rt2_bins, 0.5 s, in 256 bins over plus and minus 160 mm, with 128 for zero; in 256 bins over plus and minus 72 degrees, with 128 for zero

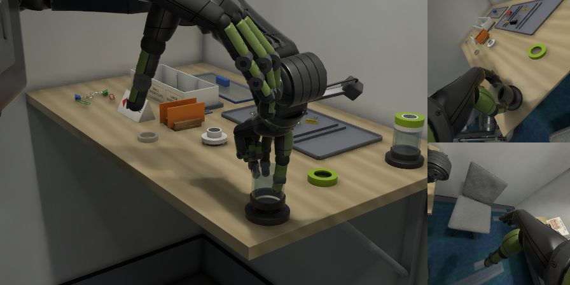R 398 -291 316, 0 0 -100, 100 0 0, 96, tips 15 -12 123, 21 106 124, 4 106 125, -13 107 122, -28 104 102. L 497 71 69, 0 1 -100, 34 -94 -1, 47, tips 15 -17 124, 24 -79 126, 6 -79 125, -10 -43 56, -22 -42 51. Base. Camera 416 -818 481, -1 93 -37, 100 1 0

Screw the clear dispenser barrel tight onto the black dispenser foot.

0 128 128 128 128 128 128 0 128 128 128 128 128 128 128 128 128 128 128 128 128 128 128 128 128 121 128 128 128 169 129 129 129 128 128 128 128 128 128 128 128 128 128 128 128 128 128 128
